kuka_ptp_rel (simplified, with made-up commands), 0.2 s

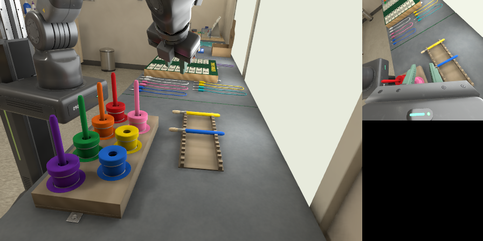R joints 19 40 76 37 89 -105, 512 -68 239, -13 67 -73, 96 -11 -26, 34. Torso joints 458. Camera 693 -635 382, -23 86 -46, 95 30 7

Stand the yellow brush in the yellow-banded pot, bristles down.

PTP_REL {A1 -7.46, A2 0.46, A3 -2.48, A4 -4.76, A5 -4.16, A6 18.26}
